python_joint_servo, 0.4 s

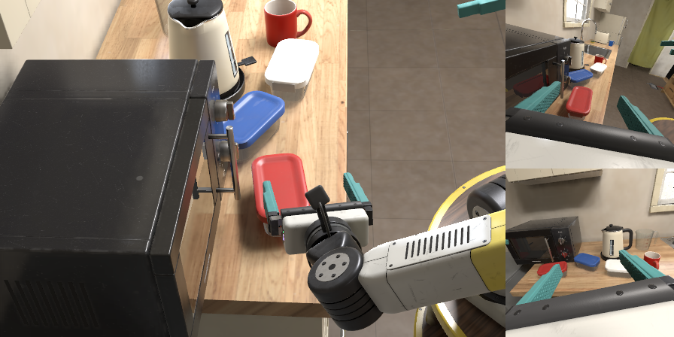R joints 27 -16 -5 144 79 69 43, 437 -112 311, 63 75 -23, 78 -62 13, 110. L joints -15 -39 -82 128 34 66 61, 293 394 245, 82 -50 -28, -54 -84 -5, 110. Camera -299 918 1016, 60 -43 -68, -63 -77 -7
right.servo_j([0.463, -0.284, -0.083, 2.507, 1.376, 1.204, 0.745])
right.gripper.move(0.110)
left.servo_j([-0.266, -0.681, -1.424, 2.240, 0.589, 1.149, 1.062])
left.gripper.move(0.110)

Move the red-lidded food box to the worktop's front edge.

right.servo_j([0.463, -0.284, -0.082, 2.505, 1.376, 1.203, 0.748])
left.servo_j([-0.126, -0.586, -1.261, 2.323, 0.573, 1.080, 1.081])
